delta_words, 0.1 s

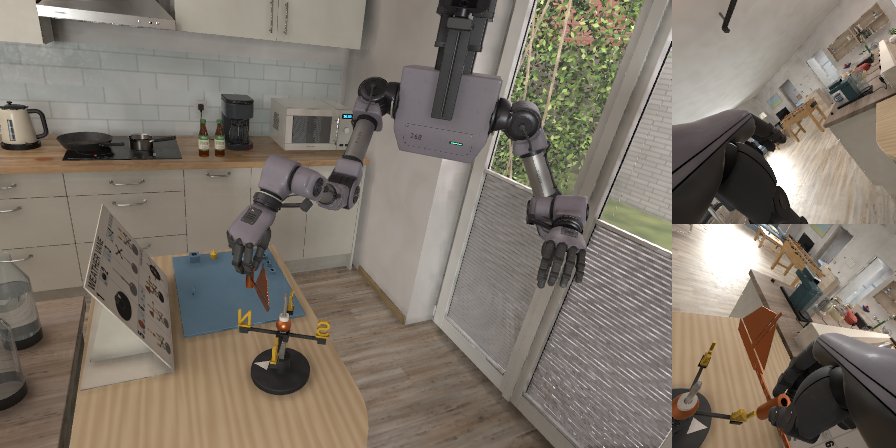R -136 491 782, -6 100 1, -44 -2 -90, 9, tips 15 34 124, 21 58 125, 5 57 125, -12 43 56, -28 40 51. L 500 434 750, -26 84 -48, 42 54 72, 96, tips 15 12 123, 26 -105 124, 5 -106 125, -16 -106 122, -40 -102 103. Base. Camera 765, 5 42 91, 99 -11 0

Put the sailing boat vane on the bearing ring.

R right 56 up 24 near 16 ccw 1 close 9t502523491i499489496m500487493r500499501l500499501 L right 0 tipaway 0
